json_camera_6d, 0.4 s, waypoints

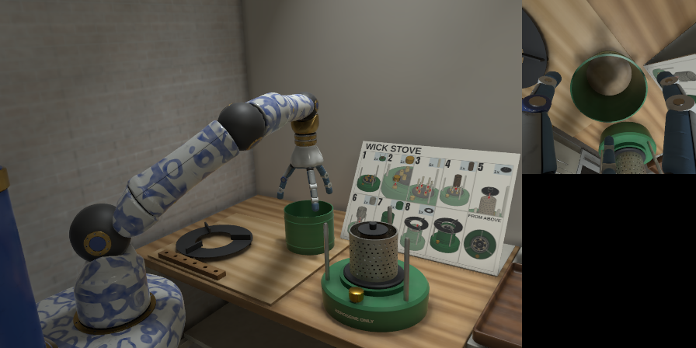R 131 63 1223, 7 96 27, 92 4 -39, 142, tips 0 -82 147, 71 41 147, -71 41 147. Base. Camera 559, -7 -96 -27
{"arm": {"position": [0.131, 0.063, 1.223], "rotation": [0.386, -0.274, 0.881, 0.920, 0.043, -0.390], "gripper": 0.142, "thumb": [0.000, -0.082, 0.147], "index": [0.071, 0.041, 0.147], "middle": [-0.071, 0.041, 0.147]}, "base": [0.000, 0.000, 0.000]}

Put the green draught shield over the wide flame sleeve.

{"arm": {"position": [0.133, 0.086, 1.229], "rotation": [0.385, -0.289, 0.877, 0.920, 0.041, -0.390], "gripper": 0.142, "thumb": [0.000, -0.080, 0.147], "index": [0.070, 0.040, 0.147], "middle": [-0.070, 0.040, 0.147]}, "base": [0.000, 0.000, 0.000]}
